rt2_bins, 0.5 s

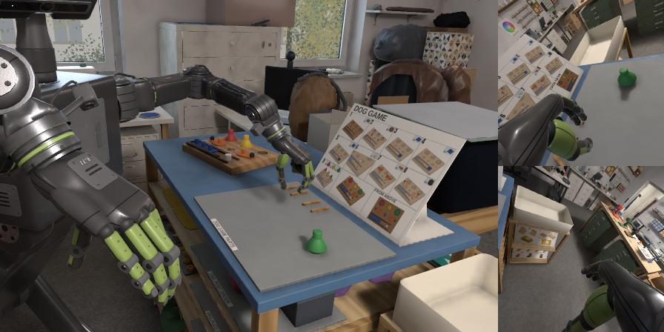R 376 -317 258, 0 0 -100, 100 0 0, 96, tips 15 -12 123, 21 106 124, 4 106 125, -13 107 122, -28 104 102. L 478 342 95, -1 -1 -100, -100 3 1, 31, tips 15 -24 125, 24 -70 126, 6 -70 125, -10 -40 66, -21 -39 59. Base. Camera 594 -638 526, -22 91 -36, 97 25 4

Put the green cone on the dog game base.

0 128 128 128 128 128 128 0 128 128 128 128 128 128 128 128 128 128 128 128 128 128 128 173 44 128 128 128 81 174 128 128 128 128 128 128 128 128 128 128 128 128 128 128 128 128 128 128
